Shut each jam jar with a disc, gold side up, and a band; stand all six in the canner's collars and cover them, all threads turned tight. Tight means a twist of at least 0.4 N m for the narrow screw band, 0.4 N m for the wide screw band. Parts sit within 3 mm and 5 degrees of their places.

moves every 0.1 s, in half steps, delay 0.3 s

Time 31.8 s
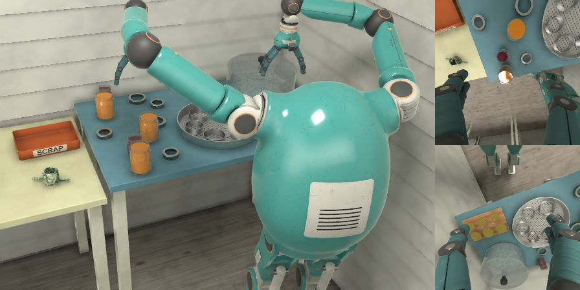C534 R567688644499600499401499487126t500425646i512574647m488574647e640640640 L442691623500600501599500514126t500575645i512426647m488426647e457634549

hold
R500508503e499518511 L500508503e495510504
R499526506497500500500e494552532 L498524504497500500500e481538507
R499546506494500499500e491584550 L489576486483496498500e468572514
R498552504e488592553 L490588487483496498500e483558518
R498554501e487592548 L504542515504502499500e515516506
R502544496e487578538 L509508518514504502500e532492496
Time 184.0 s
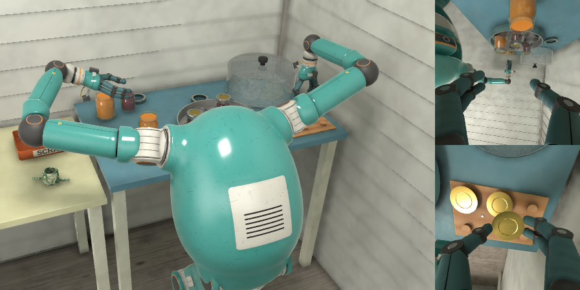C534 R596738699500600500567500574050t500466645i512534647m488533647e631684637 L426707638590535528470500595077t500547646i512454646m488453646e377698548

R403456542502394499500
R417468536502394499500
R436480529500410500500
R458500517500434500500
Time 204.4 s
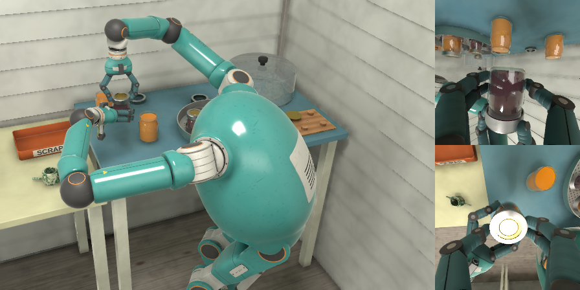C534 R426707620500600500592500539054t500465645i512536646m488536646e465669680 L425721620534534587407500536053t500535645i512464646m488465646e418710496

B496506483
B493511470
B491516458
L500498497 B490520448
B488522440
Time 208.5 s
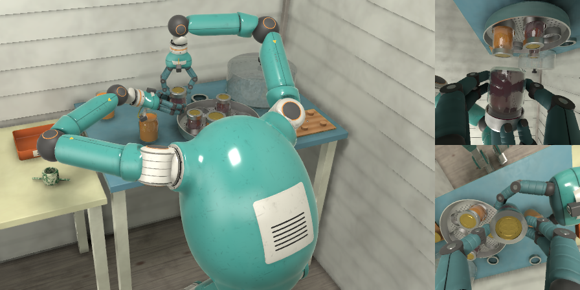C534 R475708637500600500400500509054t500465645i512536646m488536646e548654650 L473721638582534545452500587053t500535645i512464646m488465646e389710546

R502500499500568500500
R502500499500550500500e498506504
R500500500500540500500
R500500500500534500500
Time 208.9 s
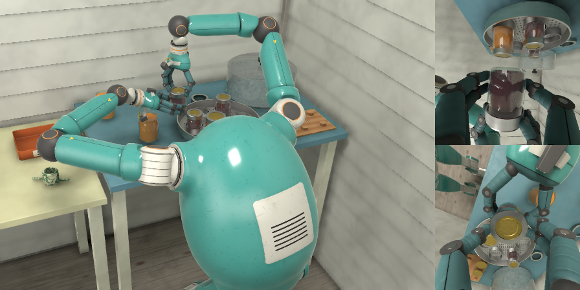C534 R475708637500600500427500568054t500465645i512536646m488536646e549653650 L473721638582534545452501588053t500535645i512464646m488465646e389710546

R500498497499532498500
R500500497497532500500
R500500500498532501500e500504503
R500500500500532500500e498510507
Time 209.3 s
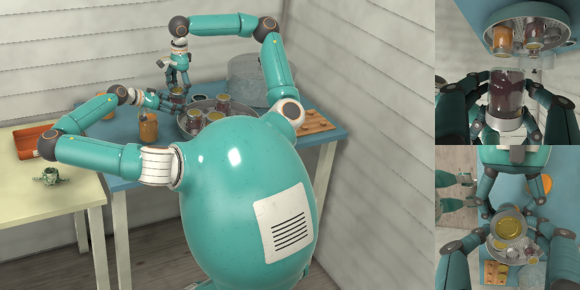C534 R475708637500600501449500586054t500465645i512536646m488536646e548653650 L473721638582534545452501588053t500535645i512464646m488465646e389710546

R500500500499532498500
R499500498499532498500
R500498500500498500500 L500500500500500500500
hold
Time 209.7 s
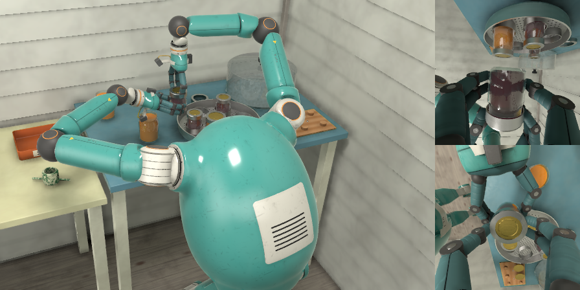C534 R475708637500600500470500596054t500465645i512536646m488536646e548654650 L473721638582535545452501588053t500535645i512465646m488465646e389710546

hold
hold
hold
R500500500500514500500
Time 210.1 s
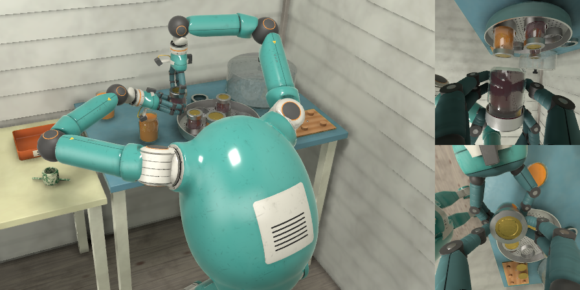C534 R475708637500600501470499595054t500465645i512536646m488536646e548655651 L473721638583535544452501588053t500535645i512465646m488465646e389710547

R500500500500526500500
R500498500499518498500
R500498500497508500500
R500500500498506501500
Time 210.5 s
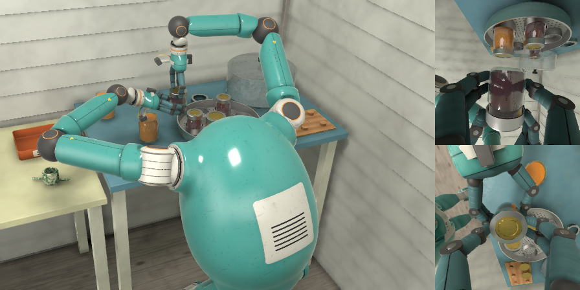C534 R475708637500600501478499598054t500465645i512536646m488536646e548654650 L473721638583535544453501588053t500535645i512465646m488465646e389710547

hold
hold
Lt500473492i500523495m500523494
L497498500t500490498i500508499m500508499
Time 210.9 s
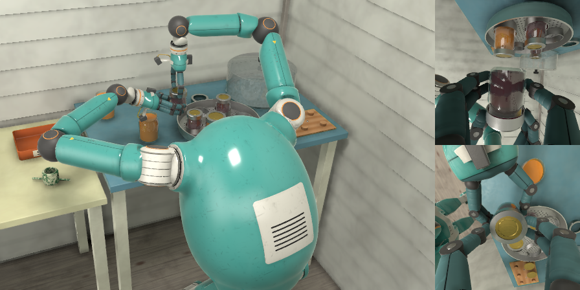C534 R475708637500600500481500598054t500465645i512536646m488536646e548654650 L473721638583535543454501589053t500535645i512465646m488465646e389710547

L496498498t500501500i500499500m500499500
L495498496t500502500i500498500m500498500
L485496491t500502499i500497500m500497500
R500500500500504500500 L471492482t500503499i500496500m500496500
L451488470t500510500i500491500m500490500
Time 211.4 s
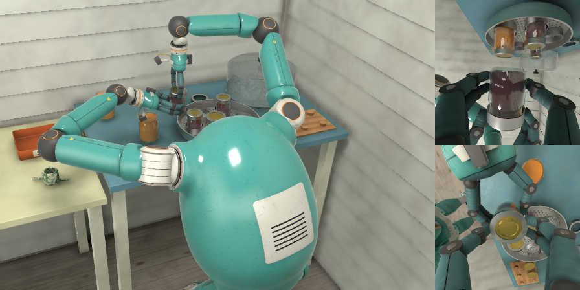C534 R475708637500600500481500598054t500465645i512536646m488536646e548654650 L473721637583535544453501588057t500538645i512463646m488463646e389710546

R502498499500500500500 L435484459t500509500
R517500502500494500500 L418480450m500494500
R536502507500492500500 L406476444t500502500m500498500
R562506515500490500500e560504512 L401474440
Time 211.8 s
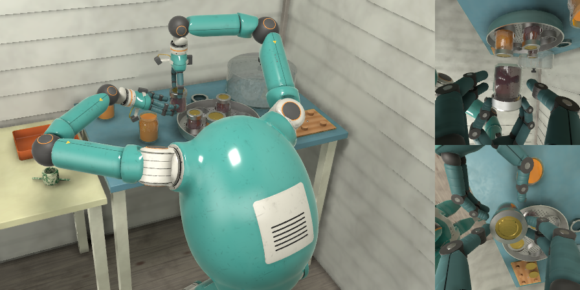C534 R475708637500600500483500599054t500465645i512536646m488536646e548654650 L462719631582535545452501588073t500546645i512456646m488455646e386709536

R585510518500486500500e584508514 L398474437
R606512522499486498500e603520516 L399474439
R618514528499486498500e617530511 L405474442
R624516530500486500500e625538502 L418478450
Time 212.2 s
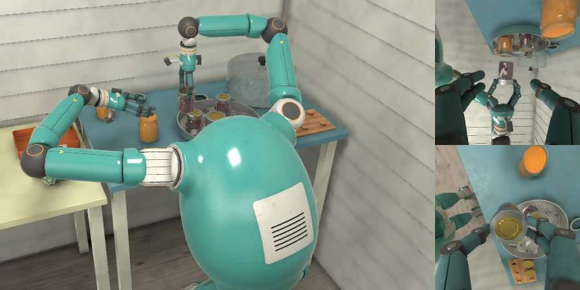C534 R488710640500600500475500597054t500465645i512536646m488536646e561656653 L440713618582535545452501588077t500548645i512454646m488453646e385705518

R620514528500486500500e622540491 L433484459502500499500
R604512523500486497500 L450488471
R586510520500488497500 L467492480
R562508515499490498500 L483496491
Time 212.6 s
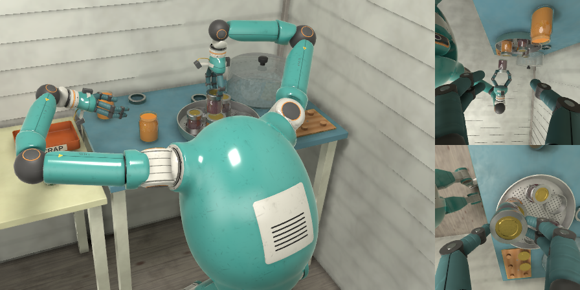C534 R514713645499600500465499594054t500465645i512536646m488536646e589664653 L422708607582534546451500587077t500548645i512454646m488453646e387700507

R540504509499492498500
R519500505
hold
R500500500
